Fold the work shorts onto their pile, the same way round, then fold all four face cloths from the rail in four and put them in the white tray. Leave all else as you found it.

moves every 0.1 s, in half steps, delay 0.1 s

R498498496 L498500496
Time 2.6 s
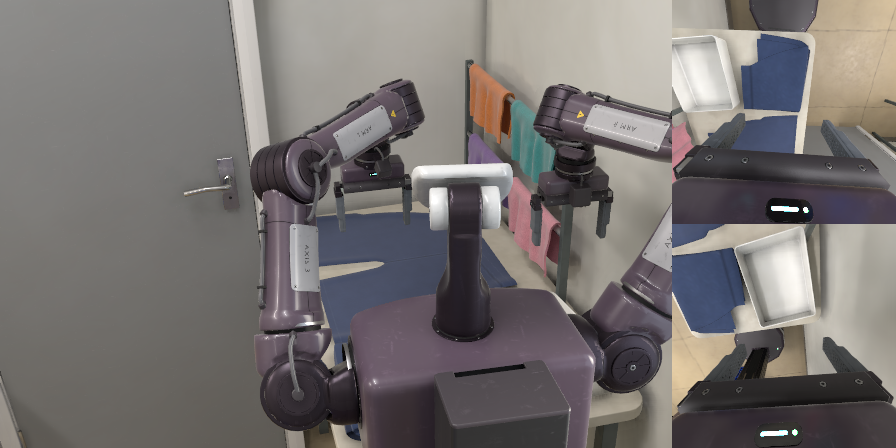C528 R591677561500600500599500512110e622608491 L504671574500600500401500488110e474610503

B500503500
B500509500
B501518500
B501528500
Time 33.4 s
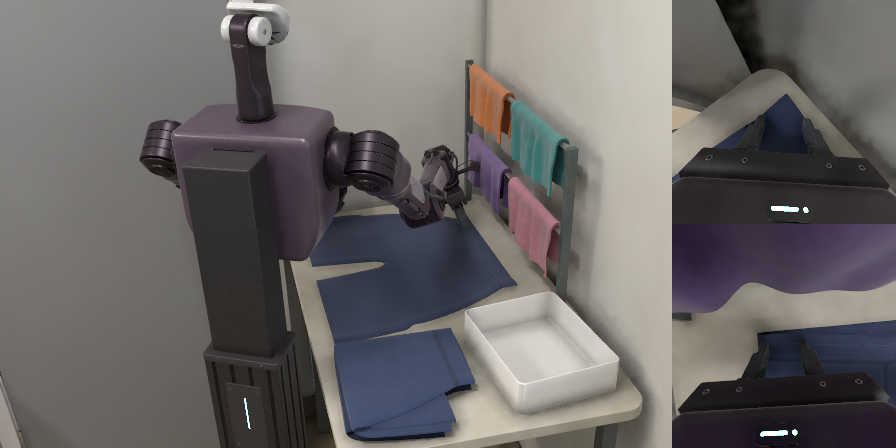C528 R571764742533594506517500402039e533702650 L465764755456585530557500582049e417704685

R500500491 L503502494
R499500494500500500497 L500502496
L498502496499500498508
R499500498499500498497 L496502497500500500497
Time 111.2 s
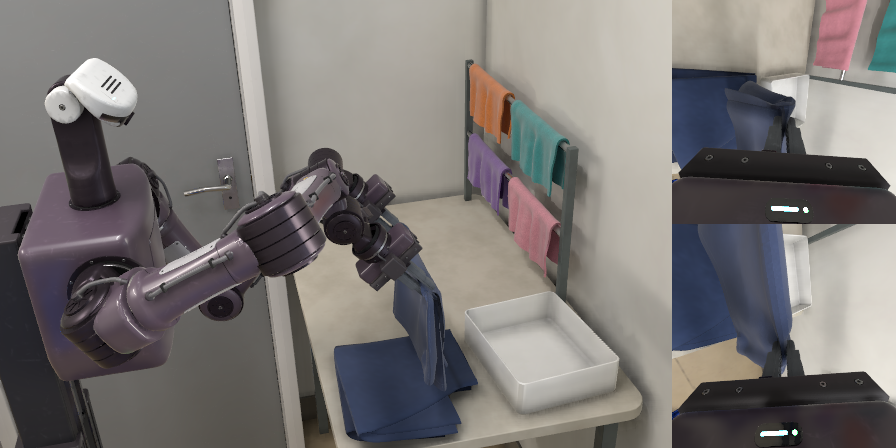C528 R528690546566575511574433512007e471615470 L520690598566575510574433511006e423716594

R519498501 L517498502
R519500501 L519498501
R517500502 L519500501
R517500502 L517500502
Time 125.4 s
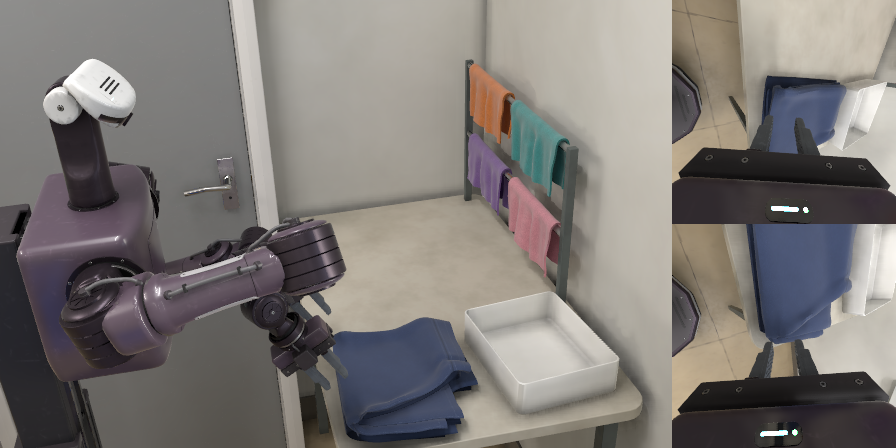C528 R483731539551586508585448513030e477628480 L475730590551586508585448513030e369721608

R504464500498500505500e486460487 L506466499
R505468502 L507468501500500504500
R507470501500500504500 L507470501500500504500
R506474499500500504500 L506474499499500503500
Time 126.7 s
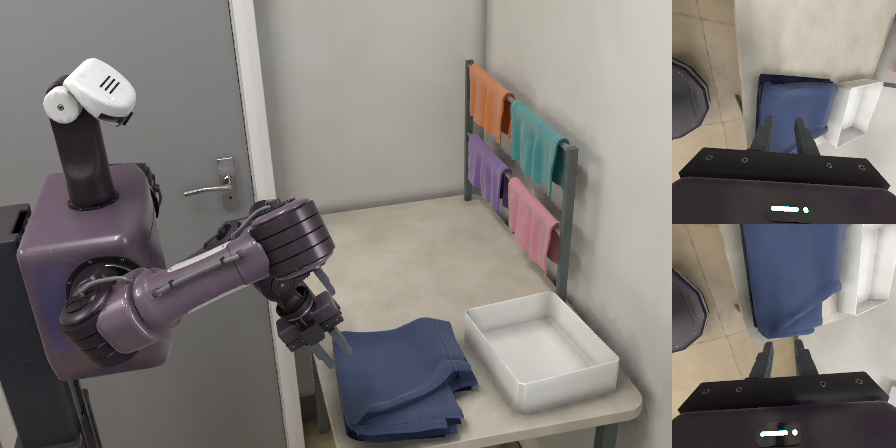C528 R485721539547588508587453514030e474620476 L477721591546588507587453513030e380724605

hold
hold
R511500503500500500540 L509500504500500500540
R526502507499500503540 L522500511500500500540
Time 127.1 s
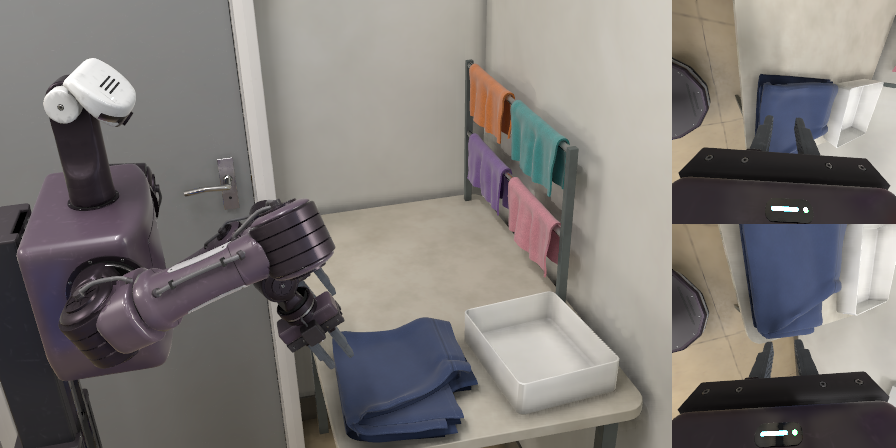C528 R486721539547588508587453514030e474621476 L478721591546588507587453513030e381724605

R535506506499500503540 L530502514499500503540
R539506509500500500540 L534502514499500503540
R542504512500500500540 L538502516501498502534
R545504512501500502530 L540502520501498502500
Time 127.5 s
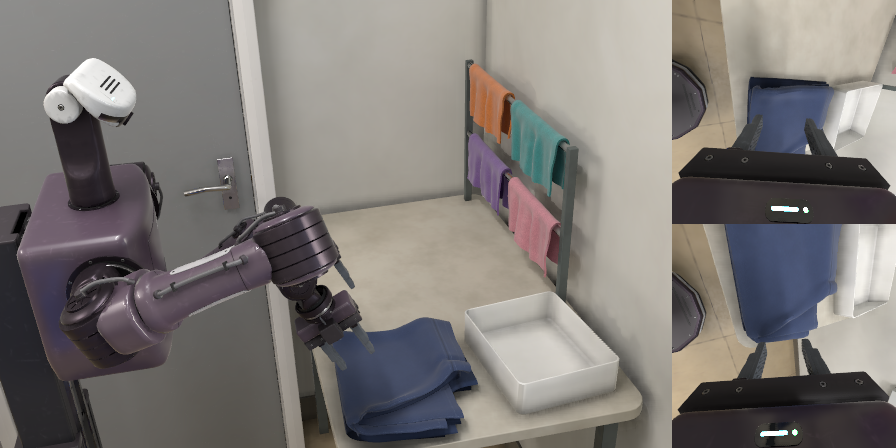C528 R496722542545589507588454514064e475623475 L486721595545589507588455514075e389725601

R549506512499498503500e504508503 L544502524499500503500
R555506514499498503500e504508507 L546502523499500503500
R558506515e505512509 L549502524499498503500
R560508516501500502500e506516511 L552502525501498502500
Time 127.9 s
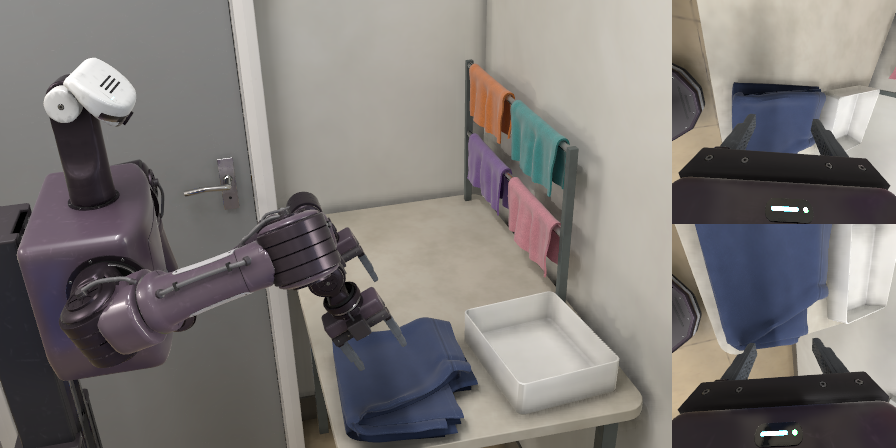C528 R508724545543590507589456515080e476625476 L497722600542591506589457515080e399724597

R560508516e505514518 L554502526501500502500
R560508516499500503500 L555502527499500503500
R563506517499498503500 L553502528499498503500
R563506517501498502500 L554502526500498504500
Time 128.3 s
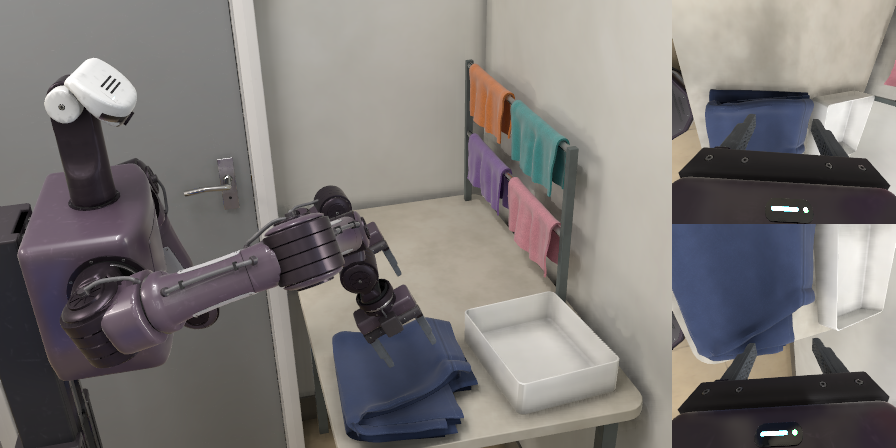C528 R522726549541591507590458516080e477628481 L509723607540592506590460516080e411721596

R560506516501500502500 L554502526
R559508514501500502500 L552502527501500502500
R558506515501498502500 L550502526499500503500
R555506514 L546500523499498503500
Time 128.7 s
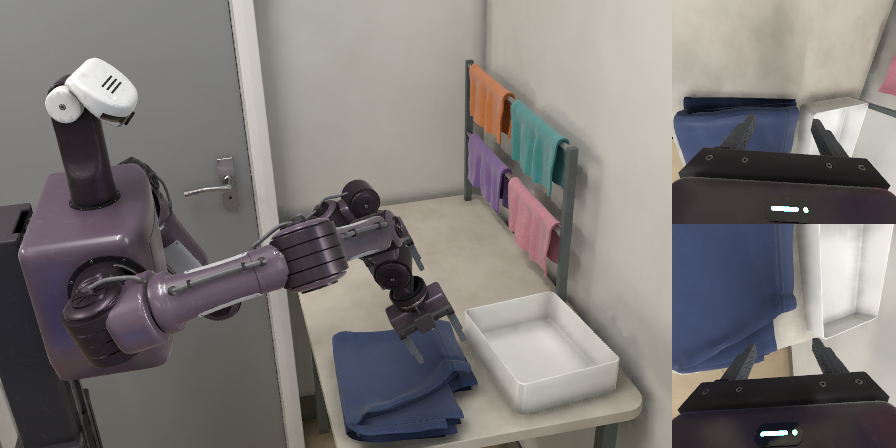C528 R536728553539592507590460516080e478634487 L522724613537593506592463516080e423716596

R552504513500500500500 L542500521
R547506512499500503500 L541500522501500502500
R542504512 L537500519
R539504509 L533502516500498500500
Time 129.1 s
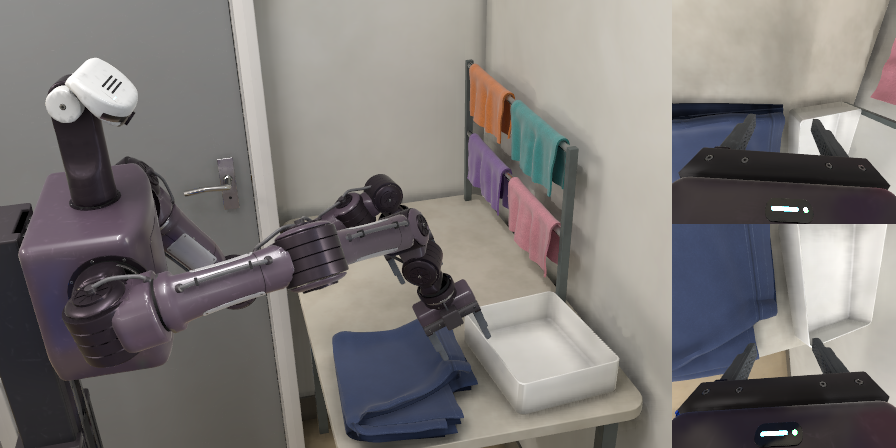C528 R548730556537593507591462517080e477639496 L531725618535594506592465517080e431710597

R533502507500500500500 L530500514500498500500
R528500506 L523498510501500502500
R513500502 L512498505
L503498501500500500500
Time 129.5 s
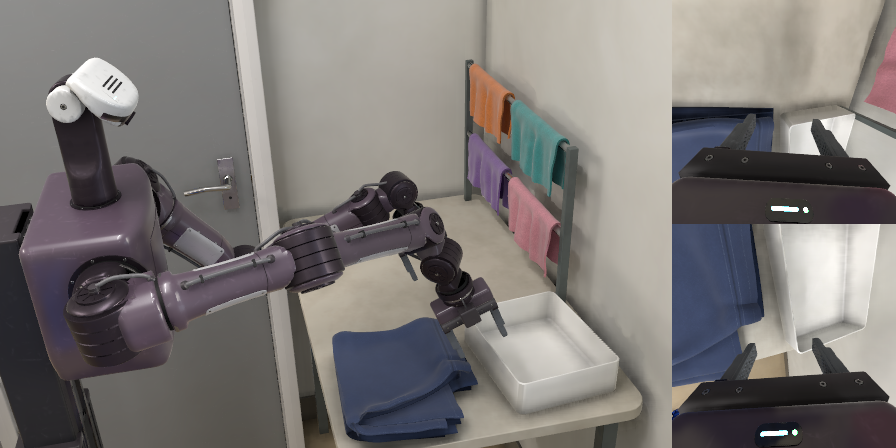C528 R554731558537593507591463517080e476644503 L537726621533594506592466517080e435706598

hold
R497498495
hold
hold
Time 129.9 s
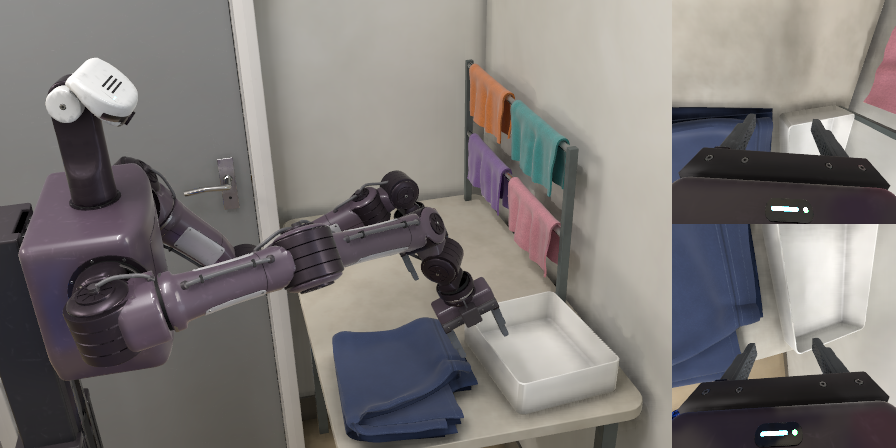C528 R554731558537593507591462517080e476644503 L537726621534594506592466517080e436706598

hold
R494498497
R493496495
R495496494
hold
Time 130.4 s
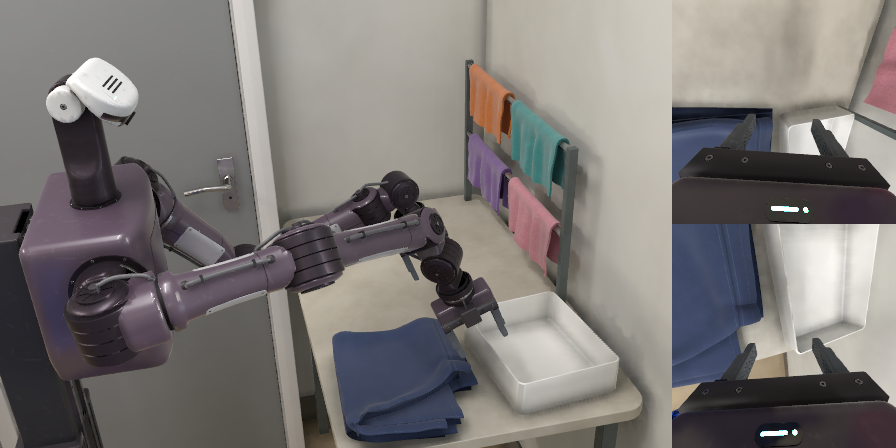C528 R554731558537593507591462517080e476644502 L537726621534594506592466517080e436706598

hold
R495504496505498502500
R495508494511498503500
R495510491516500505500
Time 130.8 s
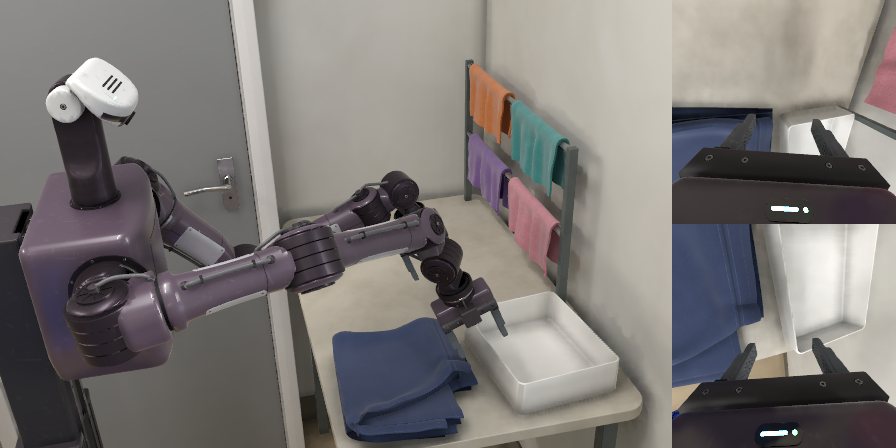C528 R554731557536593509591463517080e477644499 L537726621534594506592466517080e436706598

R493512490518500504500
R493514490520500503500
R495516491522500504500
R494518492525500505500
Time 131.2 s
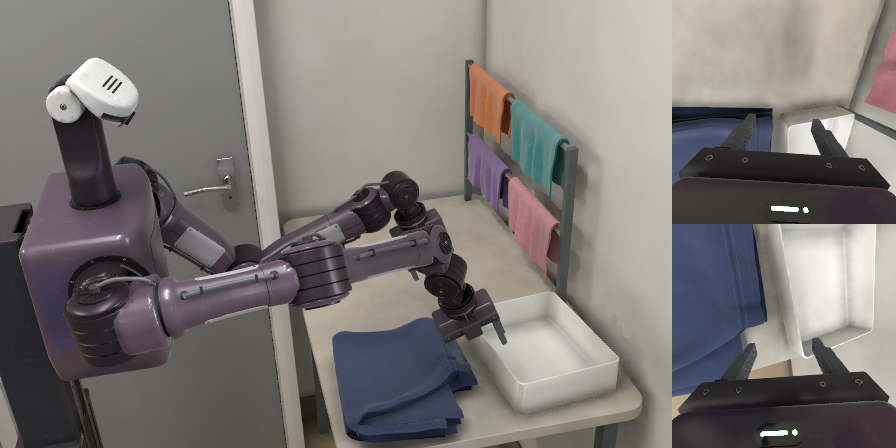C528 R553735556533592522592464511080e480646488 L537726620534594506592466517080e436706598

R494518492526500507500
R495518491526500507500
R494518492528500506500
R493518490527498504500
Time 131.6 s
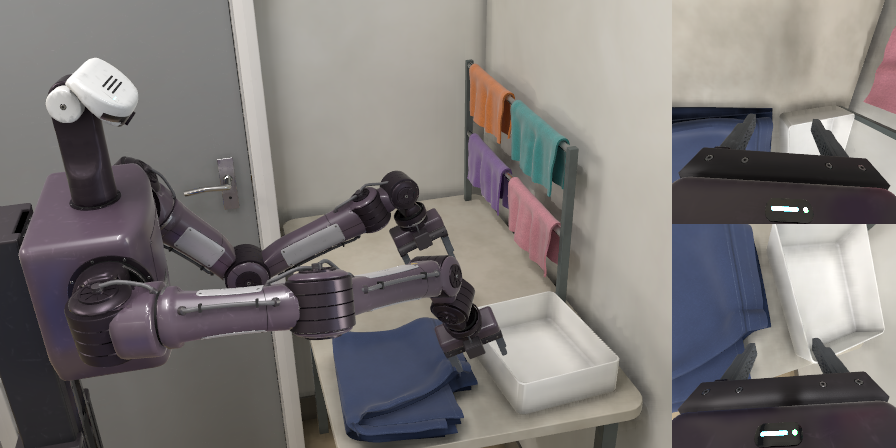C528 R552739555529587540594467504080e481652476 L537726620534594506592466517080e436706598

R493518490525498505500
R494518492523500506500
R495516494523500506500
R495514494522500504500
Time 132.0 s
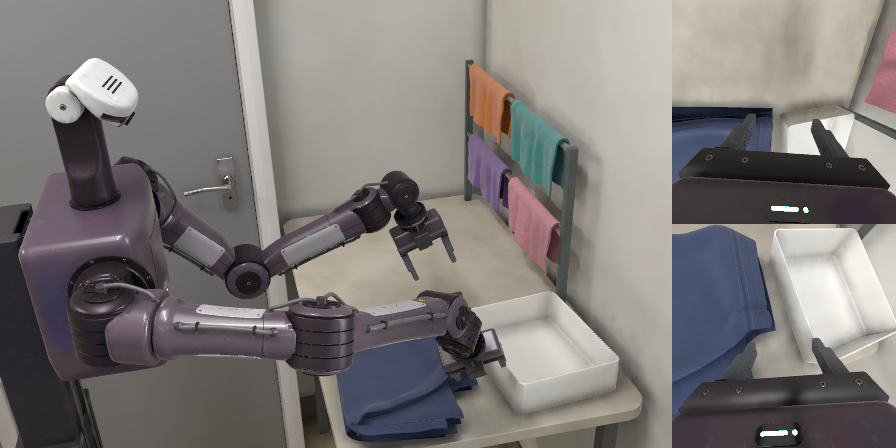C528 R551743553526579555595470499080e480659467 L537726620534594506592466517080e436706598

R495512494520500503500
R495510496515500503500
R495508496513500502500
R495504498
